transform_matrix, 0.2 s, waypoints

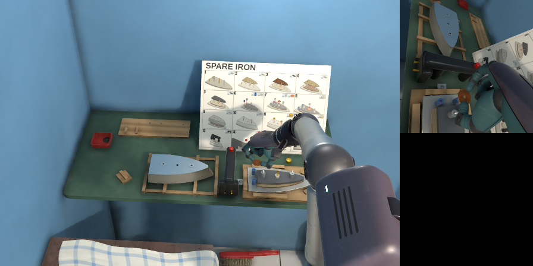R 469 -196 937, 5 1 -100, 97 23 5, 11, tips 18 28 107, 18 64 109, 7 44 67, -10 41 59, -21 41 53. Base. Camera -202 623 2014, 56 -48 -67, -66 -75 0
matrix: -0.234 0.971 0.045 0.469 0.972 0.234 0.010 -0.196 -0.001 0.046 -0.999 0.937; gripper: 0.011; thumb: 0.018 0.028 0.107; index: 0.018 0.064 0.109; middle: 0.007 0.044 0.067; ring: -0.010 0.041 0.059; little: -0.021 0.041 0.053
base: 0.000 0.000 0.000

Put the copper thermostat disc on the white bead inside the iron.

matrix: -0.105 0.993 0.046 0.426 0.994 0.105 0.004 -0.240 -0.001 0.046 -0.999 0.921; gripper: 0.000; thumb: 0.017 0.031 0.106; index: 0.019 0.059 0.107
